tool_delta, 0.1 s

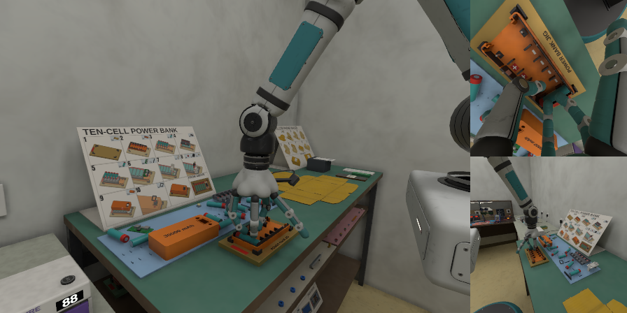R 51 258 515, -1 100 -1, -65 -1 -76, 23, tips 0 -21 147, 113 -37 129, 13 14 145, -12 14 145, -107 -35 134. Base. Camera 305, 1 16 99, 100 -3 0

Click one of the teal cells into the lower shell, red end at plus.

R500499501501500501512t500499500i500500500m499512504r497510504l496499496 B500500500
